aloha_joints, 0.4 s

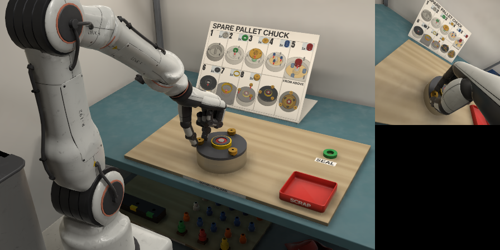R joints -5 -9 138 -41 22 42, 522 20 91, 0 -1 -100, 98 -21 0, 8, tips 22 46 176, 22 87 178, 9 64 90, -14 61 79, -31 59 72. Torso joints 481. Base. Camera -450 -595 776, 72 49 -49, 53 -85 -6
[-0.092, -0.159, 2.400, -0.717, 0.389, 0.734, 0.06, 0.022, 0.046, 0.176, 0.022, 0.087, 0.178, 0.009, 0.064, 0.090, -0.014, 0.061, 0.079, -0.031, 0.059, 0.072, 0.481, 0.000, 0.000, 0.000]

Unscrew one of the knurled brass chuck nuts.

[-0.091, -0.159, 2.401, -0.717, 0.390, 0.732, 0.00, 0.021, 0.051, 0.175, 0.023, 0.080, 0.176, 0.009, 0.064, 0.089, -0.015, 0.061, 0.079, -0.031, 0.059, 0.072, 0.481, 0.000, 0.000, 0.000]
